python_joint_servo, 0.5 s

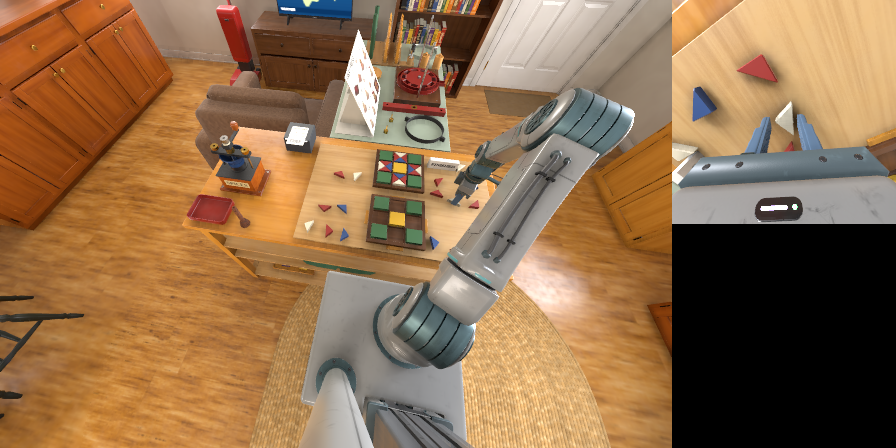R joints 27 52 8 92 -11 37 -80, 579 -206 39, -1 0 -100, -92 39 0, 37. Torso joints 535. Base. Camera -12 162 756, 47 9 -88, 19 -98 0
arm.servo_j([0.477, 0.903, 0.145, 1.606, -0.194, 0.651, -1.397])
arm.gripper.move(0.037)
torso.move(0.535)
base.move(0.000, 0.000, 0.000)

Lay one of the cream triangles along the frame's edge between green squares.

arm.servo_j([0.477, 0.913, 0.144, 1.605, -0.196, 0.643, -1.396])
arm.gripper.move(0.021)
